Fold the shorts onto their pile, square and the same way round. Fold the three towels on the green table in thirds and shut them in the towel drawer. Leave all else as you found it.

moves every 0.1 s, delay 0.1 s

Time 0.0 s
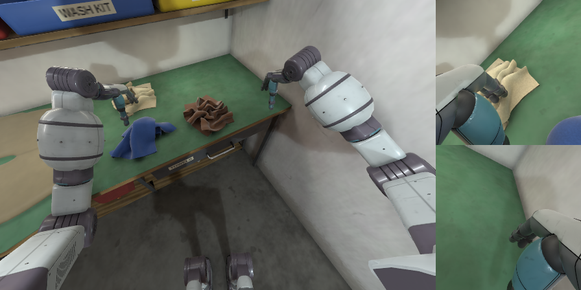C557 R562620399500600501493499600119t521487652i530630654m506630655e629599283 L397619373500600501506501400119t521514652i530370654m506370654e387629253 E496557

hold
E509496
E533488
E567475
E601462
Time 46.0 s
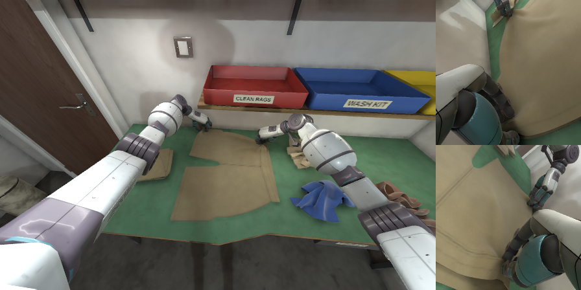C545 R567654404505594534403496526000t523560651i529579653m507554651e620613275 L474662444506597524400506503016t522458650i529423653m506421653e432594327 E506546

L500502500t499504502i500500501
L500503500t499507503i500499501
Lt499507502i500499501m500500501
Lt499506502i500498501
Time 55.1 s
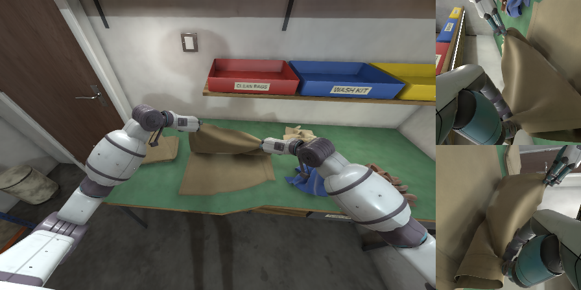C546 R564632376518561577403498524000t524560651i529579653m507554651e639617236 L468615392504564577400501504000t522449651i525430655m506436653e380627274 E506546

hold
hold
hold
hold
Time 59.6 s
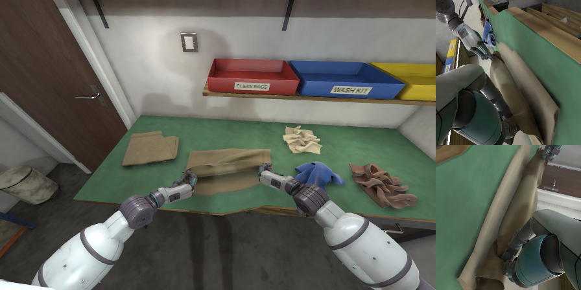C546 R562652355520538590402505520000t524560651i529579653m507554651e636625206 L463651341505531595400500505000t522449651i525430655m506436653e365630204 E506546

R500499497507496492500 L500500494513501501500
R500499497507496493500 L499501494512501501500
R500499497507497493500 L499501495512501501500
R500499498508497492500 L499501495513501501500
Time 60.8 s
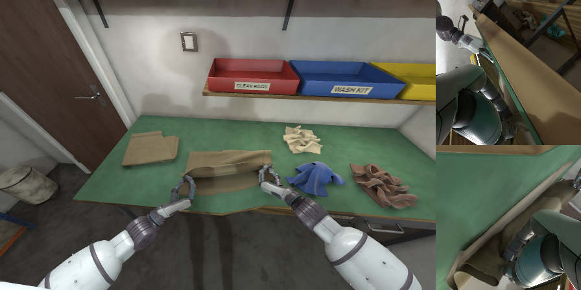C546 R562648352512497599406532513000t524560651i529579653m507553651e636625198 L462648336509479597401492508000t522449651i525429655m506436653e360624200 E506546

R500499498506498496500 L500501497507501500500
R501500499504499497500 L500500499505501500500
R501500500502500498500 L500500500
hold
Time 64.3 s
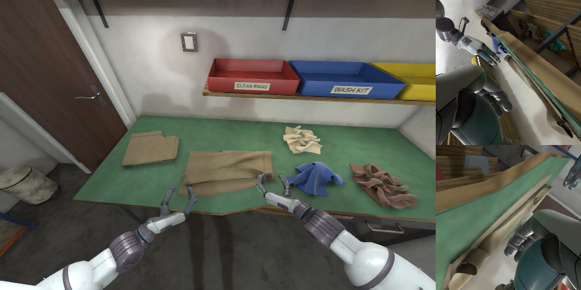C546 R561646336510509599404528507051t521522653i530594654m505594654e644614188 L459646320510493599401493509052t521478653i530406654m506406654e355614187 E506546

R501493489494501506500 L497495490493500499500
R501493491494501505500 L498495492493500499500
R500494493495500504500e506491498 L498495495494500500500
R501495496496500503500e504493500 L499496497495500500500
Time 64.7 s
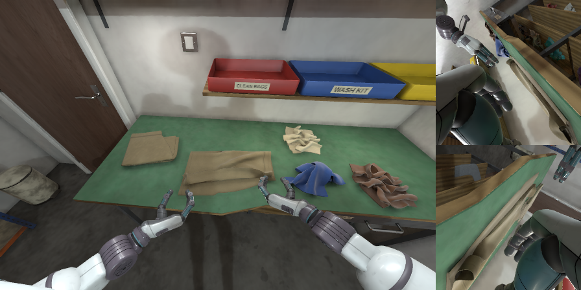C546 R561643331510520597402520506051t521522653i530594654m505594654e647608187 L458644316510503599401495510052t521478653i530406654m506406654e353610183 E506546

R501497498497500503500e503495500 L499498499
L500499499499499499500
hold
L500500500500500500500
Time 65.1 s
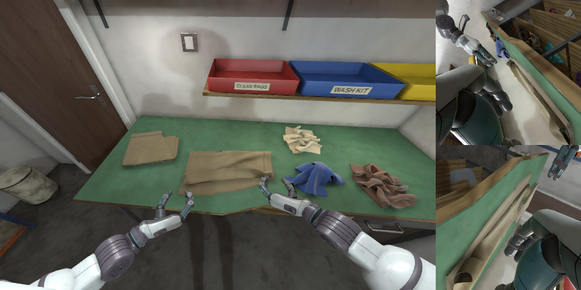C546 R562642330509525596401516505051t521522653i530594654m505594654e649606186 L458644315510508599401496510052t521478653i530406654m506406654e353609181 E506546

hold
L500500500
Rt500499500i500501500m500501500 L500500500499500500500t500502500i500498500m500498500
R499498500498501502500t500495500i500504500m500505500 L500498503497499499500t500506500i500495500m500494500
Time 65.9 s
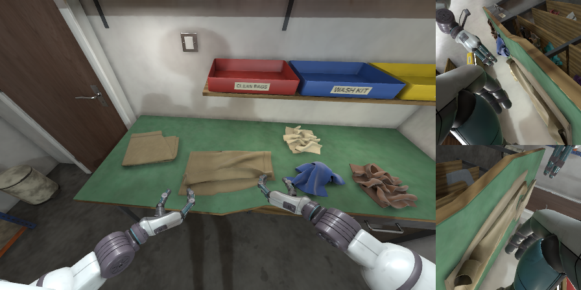C545 R561641330511531595401512508066t521515653i530601655m505602654e648607188 L458643317508516598400500508068t521486653i530398655m506398654e355612181 E506546

R495494505489505509500t500488500i500511500m500511500e497508512 L502494511486497496500t500512500i500488500m500489500e522525499
R495495505489505509500t500489500i500511500m500511500 L502494511486497496500t500512500i500489500m500489500
R495495506490505509500t500489500i500511500m500511500 L501494511486497495500t500511500i500489500m500489500
R495496507490505509500t500489500i500511500m500511500 L501495512486497495500t500511500i500493501m500489500
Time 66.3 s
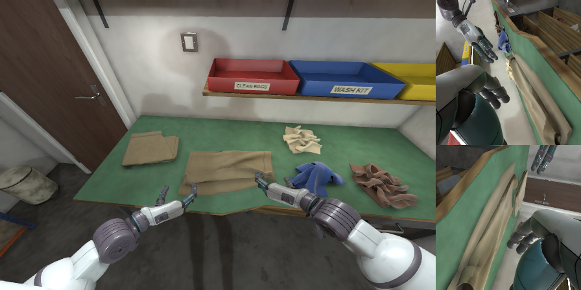C545 R559639332513546588401501514095t521500653i530615655m505616654e647610193 L459641321506535593400508503097t521500653i530383655m506384655e363621181 E506546

R495496507490505509500t500489499i500506500m500511500 L501495512486497495500t500510499i500491499m500489500
R495496507490504508500i500506499 L501495512486496495500i500494499
R496496506490504508500i500504499 L502496512486496495500e516521522
R496497506490505509500 L502496512486497495500e513518526
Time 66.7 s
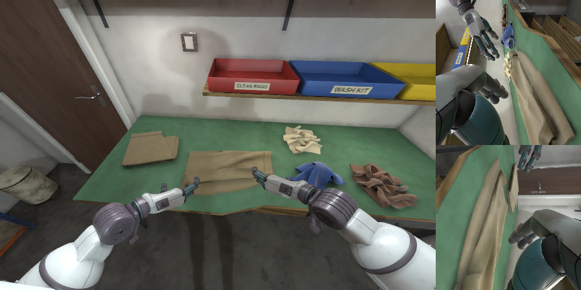C546 R557638334512560579403491522119t521487652i530626655m505629655e645614199 L459640325505553584401515496119t521514652i530372654m506371655e370630187 E506546

R496497507490505509500 L501497512486497495500
R496497508490505508500 L500497513486497496500
R496498507489505508500 L501497513486497496500
R496499507489506507500 L502498513486495496500
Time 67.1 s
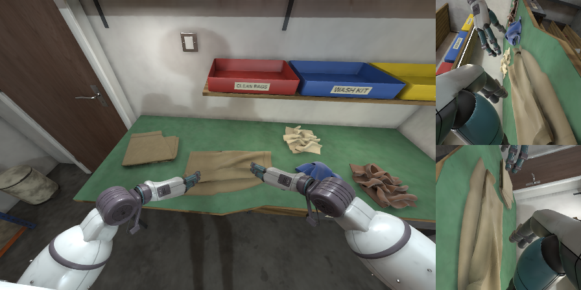C545 R555637337509572568406483531119t521486651i530629654m505630654e642618205 L460639330505569572403520488119t521514651i530372654m506370655e374637199 E506546

R496499508489507506500 L503499512487494497500
R495499508489508504500 L504498512488493499500
R495498508489508503500 L504498512488492500500e519515532
R495499509489509502500 L505499512487491500500e521514533
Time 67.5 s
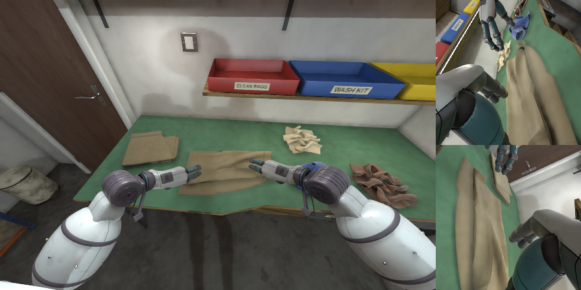C545 R553638339509583555412481543119t521486651i530629654m505630654e638623213 L461639335503581558405520476119t521514652i530372654m506370655e378642212 E506546

R495500509489509502500 L506500512487491500500e520511534
R494500509489508502500 L507500512488491500500e518509534
R494501509488508502500 L507501512488492500500e518508534
R494500510488509502500 L507501512488492500500
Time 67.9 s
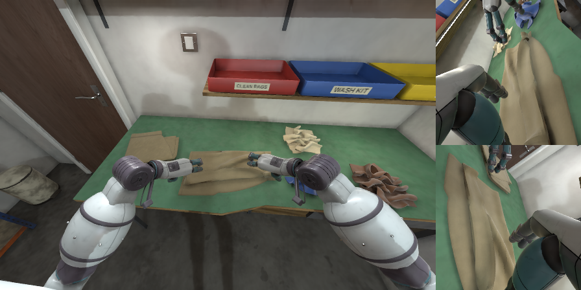C546 R551638342512591539419486556119t521486652i530629654m505630654e631629223 L463639339496591542409515461119t521514652i530372654m506370655e387647226 E506546

R495501510489509502500 L508500513488491500500
R495502509489509502500e482508525 L508502513488491500500
R496502509489508502500e482507525 L507502512488492500500
R496503510489508502500 L506502512488492500500
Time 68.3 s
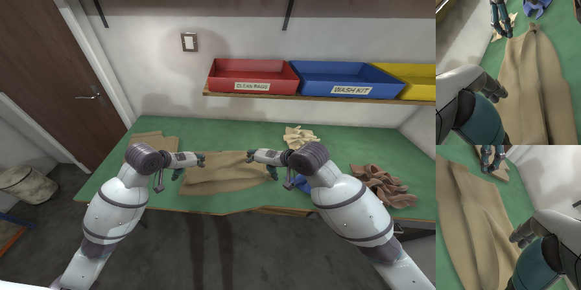C546 R549639346513597521427494568119t521486652i530629654m505630654e624633235 L466640343492597525415506448119t521514652i530372654m506370655e395649240 E506546

R497504510488509502500 L506503512488491500500
R498504510488509502500 L505504512488491500500
R498505510489508502500 L505505511488492500500
R498506510490508502500 L504505511488492500500
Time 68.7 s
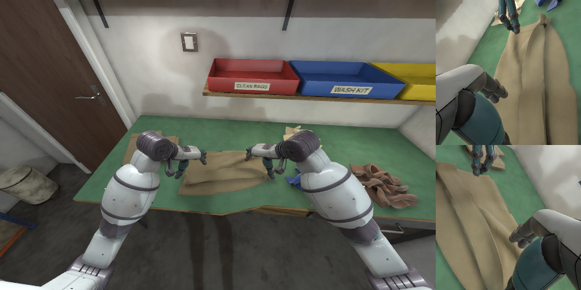C546 R547640349511599503436505577119t521486652i530629654m505630654e617634245 L468642348490599506422496437119t521514652i530372654m506370655e402649252 E506546

R500508509490508501500 L502507511489492501500
R501516508494505501500 L501515509
R501524506 L500523507498498500500e505504493
R501525504 L500525503
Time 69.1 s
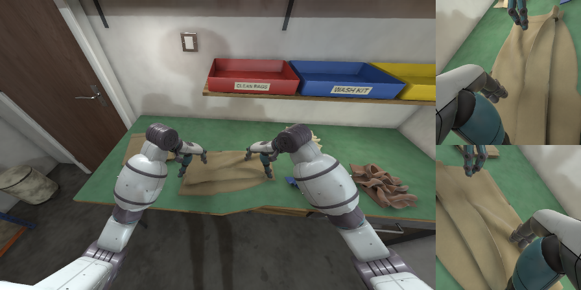C546 R547645352508599489444514582119t521486652i530629654m505630654e613635251 L469646352490599490429486431119t521514652i530372654m506370655e407649259 E506546

R500518503 L501518502
R500511502 L500510501
hold
hold
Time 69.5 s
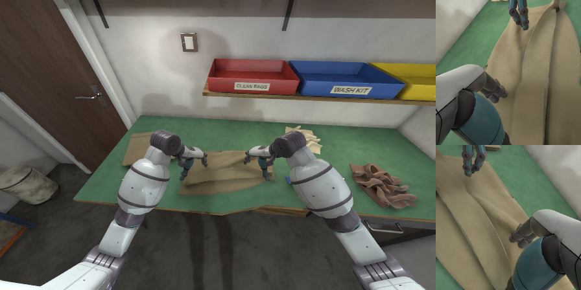C545 R547653354508599489444514582119t521486652i530629654m505630654e612636249 L469654353490599489429485431119t521514652i530372654m506370655e408650256 E506546

hold
hold
R500502500 L500502500
R500504500 L500504500
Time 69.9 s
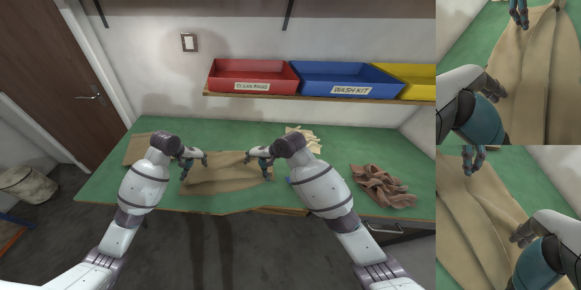C545 R547653354508599489444514582119t521486652i530629654m505630654e612637249 L469654353490599490429486431119t521514652i530372654m506370655e408650256 E506546

R500505500 L500505500
R500505500 L500504500501501500500
R500505500 L500504500
R500505499 L500504500
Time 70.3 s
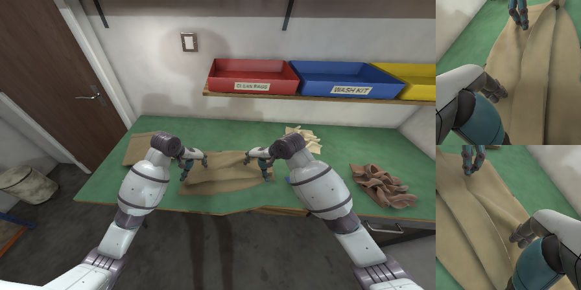C546 R547655354508599489444514582119t521486652i530629654m505630654e612637248 L469656353490599490429486431119t521514652i530372654m506370655e408650255 E506546

R500505500 L500504500
R500505500 L500505500
R500505500 L500505500
R500504500 L500504500
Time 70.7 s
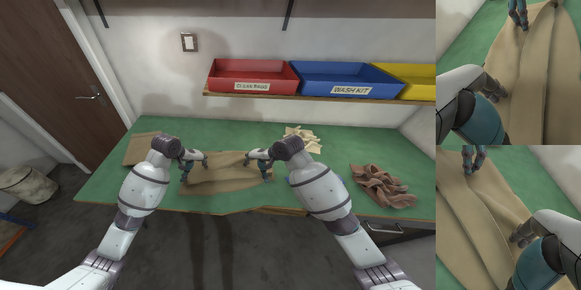C546 R547657354508599489444514582119t521486652i530629654m505630654e612637247 L469657353490599490429486431119t521514652i530372654m506370655e408651254 E506546

hold
R500501500 L500501500
R500501500499500500500
R500500500
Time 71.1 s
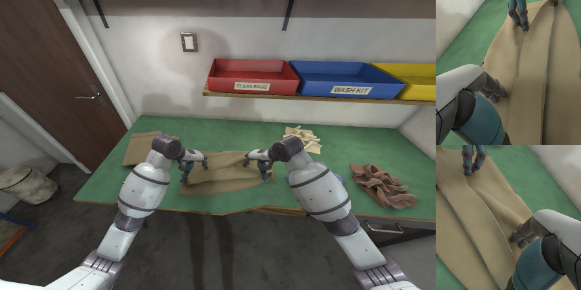C546 R547658354508599489444514582119t521486652i530629654m505630654e612638246 L469658353490599491429486431119t521514652i530372654m506370655e407651253 E506546

hold
hold
hold
R500500497 L500500496
R499500492 L499500492
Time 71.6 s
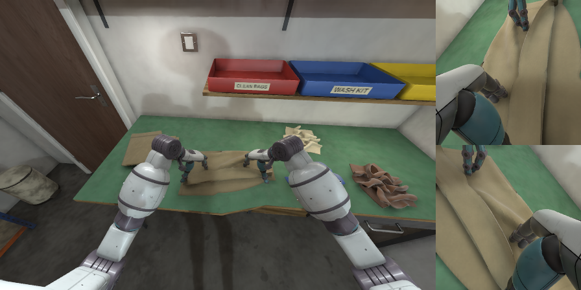C546 R547658354508599488444514582119t521486652i530629654m505630654e611638247 L469658353490599491429486431119t521514652i530372654m506370655e407651253 E506546

R499500487 L499500487
R498500485 L499500485
R498500484 L498500484
R499500484 L498500483m500501500
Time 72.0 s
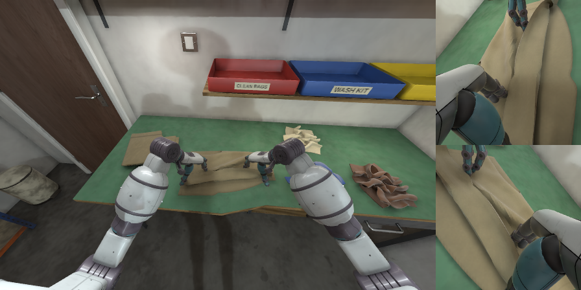C546 R547658349508599488444514582119t521486652i530629654m505630654e613638243 L469659348490599491429487431119t521514652i530372654m506369655e406651249 E506546

R499500483 L498500483
R498500483500500500500 L499500483e499503485
R498500484 L499500483
R498500484 L499500484m500502500
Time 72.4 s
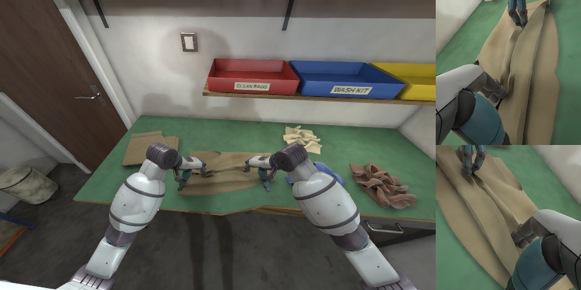C546 R546658342508599489444514582119t521486652i530629654m505630654e615639238 L468659341490599491429487431119t521514651i530372654m506369654e404652243 E506546

R499500485 L498501486
R499500487 L498500487
R499500490 L498500490
R499500494 L499500493m501502500
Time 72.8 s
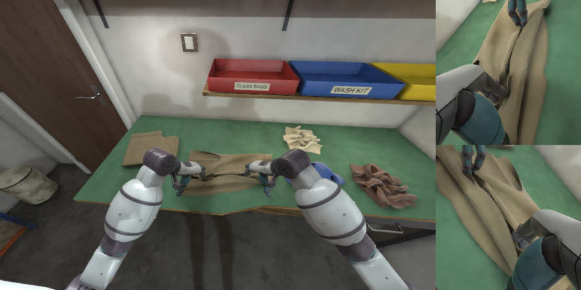C546 R545658336508599489444514582119t521486652i530629654m505630654e616639233 L468659335490599491429487431119t521514651i530372654m506369654e403653238 E506546

R499500497
hold
hold
Li500498499
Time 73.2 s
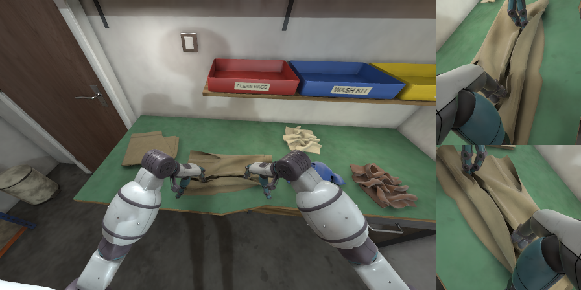C546 R545658334508599489444514582119t521486652i530629654m505630654e617639232 L468659333490599491429487431119t521514651i530372654m506370654e402653236 E506546

hold
Li500497499m499501501
hold
Li501495498
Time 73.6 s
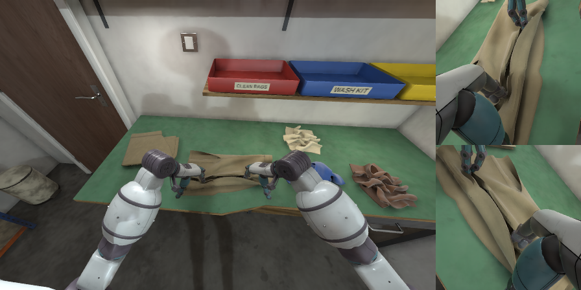C546 R545658334508599488444514582119t521486652i530629654m505630654e617639232 L468659333490599491429486431119t521514651i530373655m506370654e402653236 E506546

Li500499499
hold
hold
Li500496499
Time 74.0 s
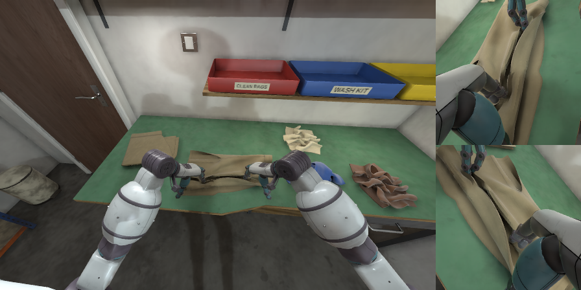C546 R545658334508599488444514582119t521486652i530629654m505630654e617639232 L468659333490599491429486431119t521514651i530374655m506370655e402653236 E506546

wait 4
Lm500502499
hold
hold
hold
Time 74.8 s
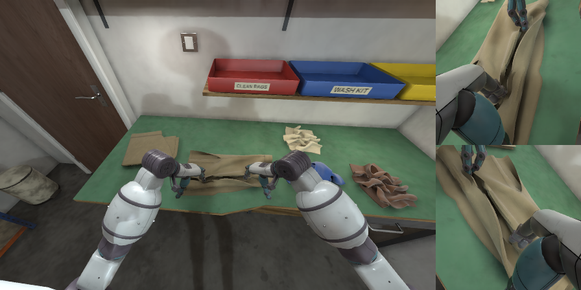C546 R545658334508599488444514582119t521486652i530629654m505630654e617639232 L468659333490599491429486431119t521514651i530371654m506370654e402653236 E506546

R501500503 L500500503
R501501508e496502504 L500500508m500501501
R501501512e495502508 L501500512500499500500
R501500515e495501511 L502500515
R502500517 L502500516m501500501
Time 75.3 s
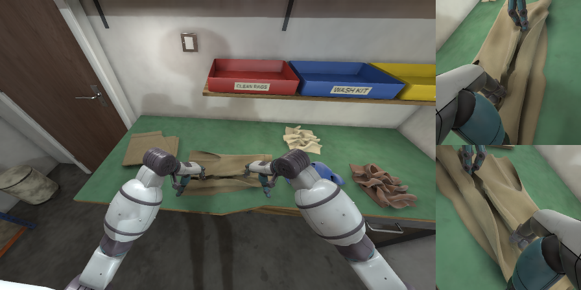C545 R545659337508599488444514582119t521486652i530629654m505630654e615639234 L468659336490599490429486431119t521514651i530371654m506371654e403653239 E506546

R502500517 L501500517
R502501516 L501500516
R501500516501500500500 L501500516m500500499
R501500516 L502500516
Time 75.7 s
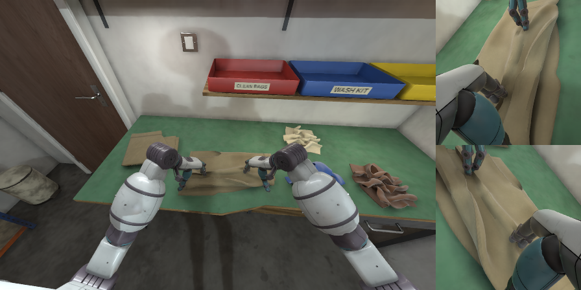C546 R546658344508599488444514582119t521486652i530629654m505630654e614639239 L468659343490599490429486431119t521514651i530371654m507370655e405652245 E506546

R502499516 L502501516m499499499
R502500516 L502501516i500498499
R502501516 L501500516e507499513
R501500515 L501500515
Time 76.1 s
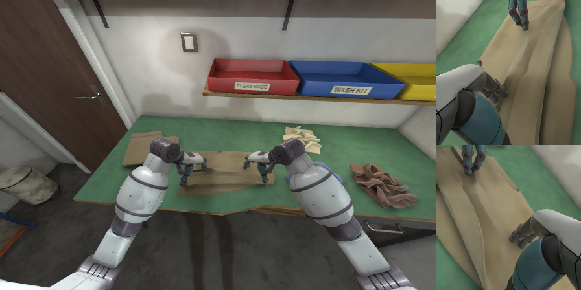C546 R547658351508599489444514582119t521486652i530629654m505630654e612638244 L469659350490599490429486431119t521514651i530372654m506370654e406651250 E506546

R501500512 L501500513i500495498
R501500509 L501500510
R501500506 L501500507i501493498m500499501
R500500503 Li501493497
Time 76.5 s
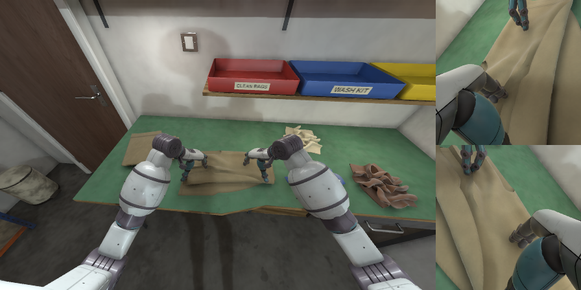C546 R547658356508599489444514582119t521486652i530629654m505630654e611637248 L469659355490599490429486431119t521514651i530374655m506370654e408651255 E506546

Li500493497
hold
Li500494498
hold
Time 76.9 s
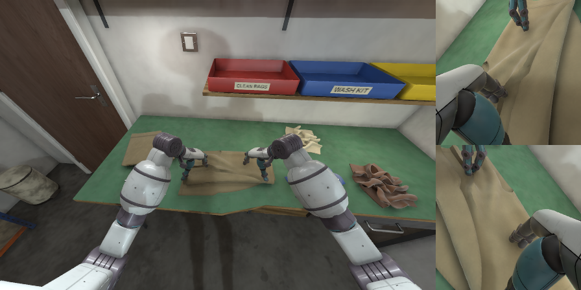C545 R547658357508599489444514582119t521486652i530629654m505630654e610637249 L470658356490599491429486431119t521514651i530371654m506369655e409650255 E506546

R501500502 L500496501m500500499
R501500505 L500492502499500501500
R500500507 L500488502
R500500508 L500487501i499500500
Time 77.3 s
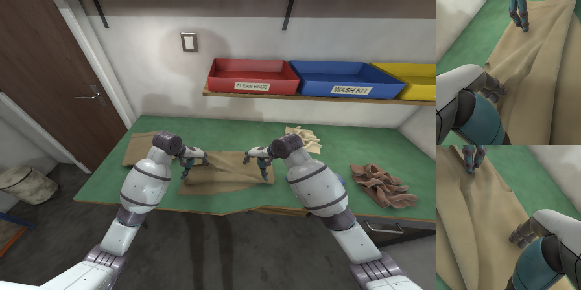C545 R548658358508599489444514582119t521486652i530629654m505630654e610637250 L470656356489599490429486431119t521514651i530366652m506369654e409650257 E506546

R501500507 L499488500i499501500
R501500505 L499491498i499502500
R500500504 L497493496i500503501
R500500504 L495494494
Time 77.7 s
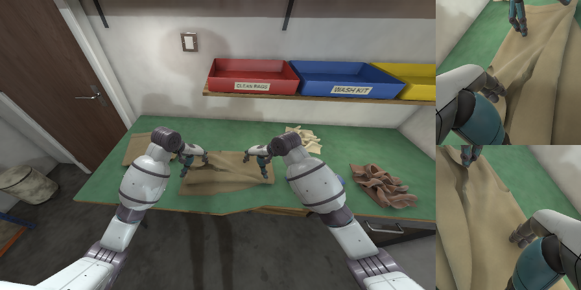C546 R548658361508599489444514582119t521486652i530629654m505630654e610637252 L469652356489599490429485431119t521514651i529368652m506369654e408649259 E506546

R500500503 L493495491
R500501503 L492495488
R500500503 L491495486
R501500502 L490496485
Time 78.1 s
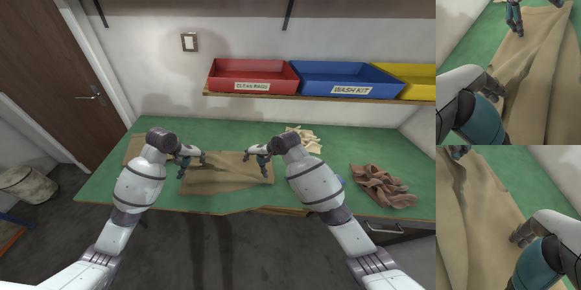C546 R548658362508599489444514582119t521486652i530629654m505630654e609636253 L466649352489599490429486431119t521514651i530370653m506369654e406649257 E506546

R500500501 L489498485e494502486
R500500501 L490499486
L492500488
L494500491
